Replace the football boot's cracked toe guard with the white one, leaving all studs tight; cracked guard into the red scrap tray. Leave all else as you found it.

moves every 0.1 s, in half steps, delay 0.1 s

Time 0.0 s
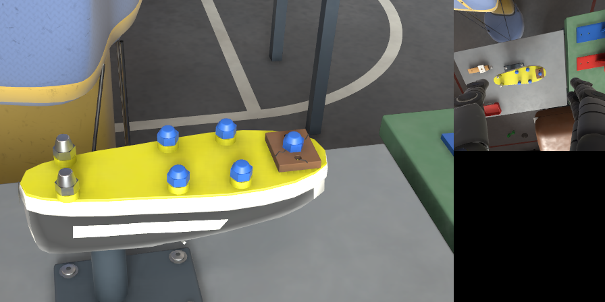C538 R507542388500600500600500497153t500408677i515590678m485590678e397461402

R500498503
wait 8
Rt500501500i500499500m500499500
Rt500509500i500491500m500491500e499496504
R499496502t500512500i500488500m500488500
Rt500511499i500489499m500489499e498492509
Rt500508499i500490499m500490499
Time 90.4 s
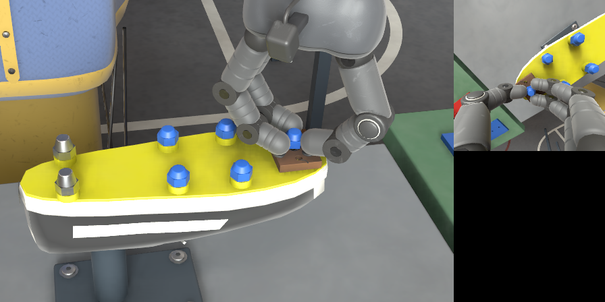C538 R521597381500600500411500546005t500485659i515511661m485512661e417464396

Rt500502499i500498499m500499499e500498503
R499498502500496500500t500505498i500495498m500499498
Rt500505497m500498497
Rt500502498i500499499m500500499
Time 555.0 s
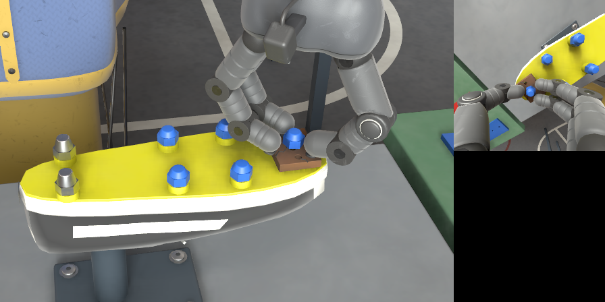C538 R520597380500600500411500546013t500482659i515517660m485517660e416464396

Rt500503500i500495500m500495500
Rt500498500i500495500m500495500
Ri500495500m500494500
Ri500495500m500494499
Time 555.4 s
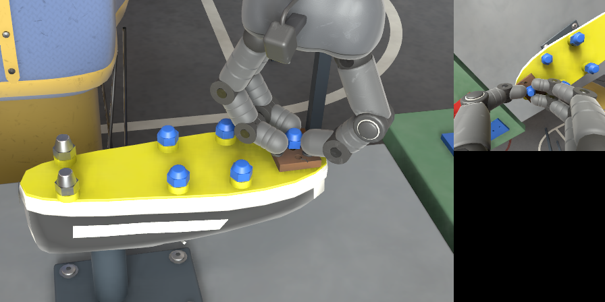C538 R521597381500600500411500546007t500484659i515512660m485513661e416464396

Rt500501500i500500499m500499499
R502498501500496500500t500504498i500499498m500499498
Rt500506497i500498498m500498497
R502498501499496502500t500504498i500498499m500497498
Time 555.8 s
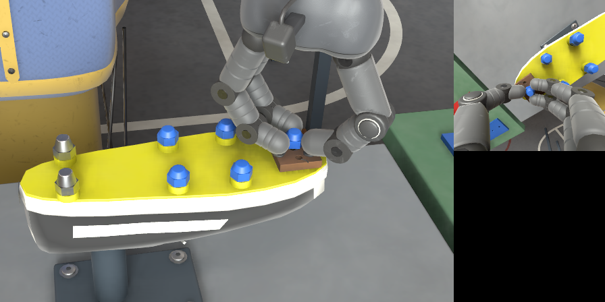C538 R520597381500600501411500545005t500483658i515511659m485511660e416464396

Rt500499500i500499500m500499500
R499496502498498499500t500497501i500501501m500501501
Rt500496501i500502500m500502500
Rt500495501i500504500m500503500
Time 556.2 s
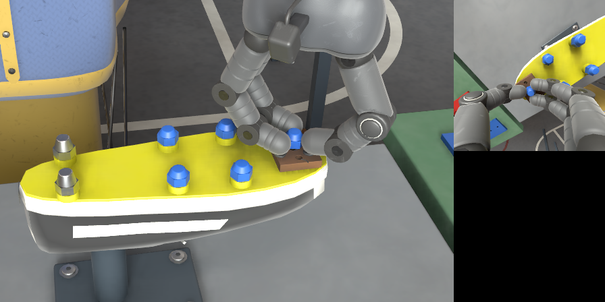C538 R520597381500600500410500543006t500483658i515511660m485512661e417464396

Rt500495500i500505500m500505500
Rt500496500i500508500m500510500
Rt500499500m500510500
Rm500505500
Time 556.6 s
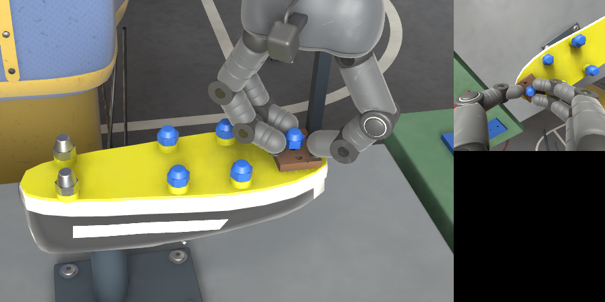C538 R520597380500600500410500543019t500477659i515518660m485519660e416463396

Rm500500499
Rm500498500
hold
R500498503500504500500m500499500
R500498503500506500500t500505500i500496500m500496500
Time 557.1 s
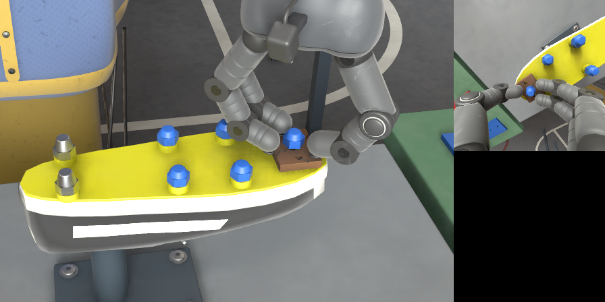C538 R520597381500600500410500544021t500478659i515520660m485521660e416464396

R500498503500504500500i500495500m500495500
R500498503500502500500t500505500i500495500m500495500
Rt500504500i500495500m500495500
Rt500503500i500495500m500495500
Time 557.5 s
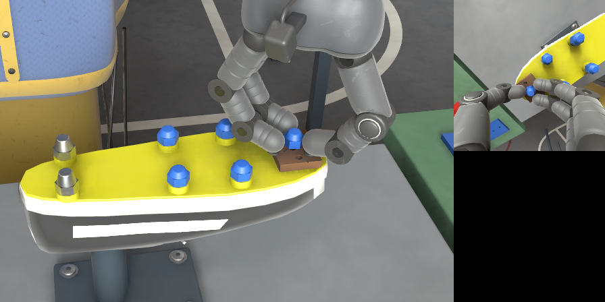C538 R521597381500600500411500546010t500483659i515515660m485515660e416464396

Rt500500499i500495500m500495500
Rt500498500i500495500m500495500
Ri500501500m500494500
Rt500501499i500500499m500499499
R502498501500496500500t500504498i500498498m500498498
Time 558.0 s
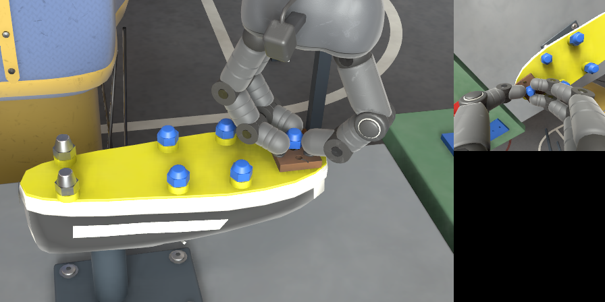C538 R520597381500600500411500546006t500482659i515512660m485510661e416464396

Rt500506497i500496498m500497497
R502498501500496500500t500503499i500497499m500498498
Rt500499500i500499500m500499500
R499496502500498500500t500497501i500502501m500501501
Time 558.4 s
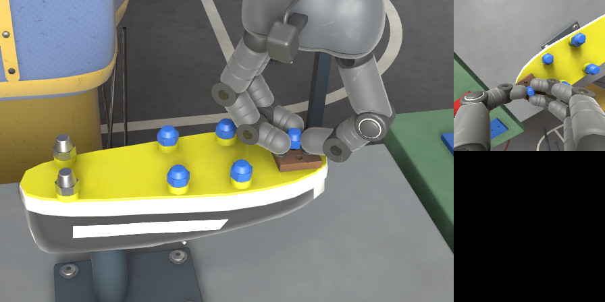C538 R521597381500600500410500544004t500485658i515511660m485511660e416464396

Rt500496500i500503500m500502500
Rt500495500i500504500m500503500
Rt500495500i500505500m500505500
Ri500507500m500510499
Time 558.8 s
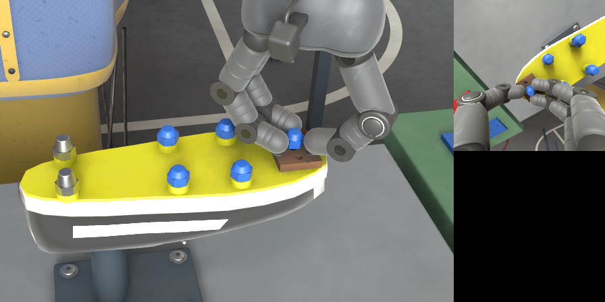C538 R521597381500600500410500543012t500480658i515514660m485513661e416464396

Rt500499500m500509499
Rm500505499
Rm500501500
Rm500499500
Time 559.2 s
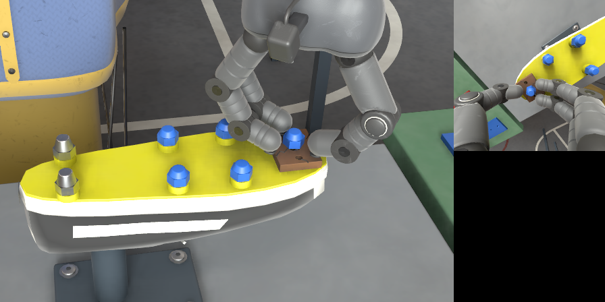C538 R521597381500600500410500543021t500478658i515520660m485522660e416464396

hold
R500500503500504500500
R500500503500506500500t500504500i500496500m500496500
R500498503500506500500t500505500i500495500m500495500
R500498503i500495500
Rt500503500i500495500m500495500
